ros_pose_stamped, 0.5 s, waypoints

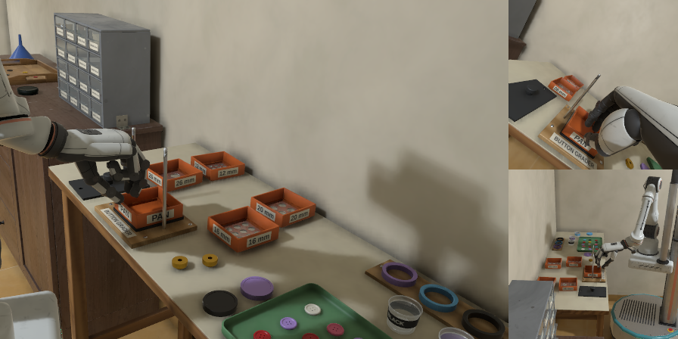R 331 426 880, 37 10 -92, 87 30 38, 11, tips 21 51 177, 34 83 178, 9 84 178, -14 60 80, -31 59 73. Base. Camera 179 -520 1331, 40 84 -38, 92 -39 9
pose: {position: {x: 0.3311, y: 0.4264, z: 0.8801}, orientation: {x: 0.573, y: 0.796, z: 0.150, w: 0.125}}
gripper: {position: 0.0107}
thumb: {thumb_x: 0.0213, thumb_y: 0.0512, thumb_z: 0.1765}
index: {index_x: 0.0335, index_y: 0.0827, index_z: 0.1783}
middle: {middle_x: 0.0091, middle_y: 0.0837, middle_z: 0.1777}
ring: {ring_x: -0.0144, ring_y: 0.0603, ring_z: 0.0804}
little: {little_x: -0.0311, little_y: 0.0590, little_z: 0.0728}
base: {forward: 0.0000, left: 0.0000, turn_left: 0.000}

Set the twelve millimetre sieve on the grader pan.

pose: {position: {x: 0.3613, y: 0.4460, z: 0.9601}, orientation: {x: 0.456, y: 0.870, z: 0.161, w: 0.098}}
gripper: {position: 0.0210}
thumb: {thumb_x: 0.0214, thumb_y: 0.0457, thumb_z: 0.1765}
index: {index_x: 0.0335, index_y: 0.0877, index_z: 0.1783}
middle: {middle_x: 0.0091, middle_y: 0.0887, middle_z: 0.1778}
ring: {ring_x: -0.0138, ring_y: 0.0578, ring_z: 0.0921}
little: {little_x: -0.0299, little_y: 0.0563, little_z: 0.0818}
base: {forward: -0.0002, left: 0.0003, turn_left: 0.000}
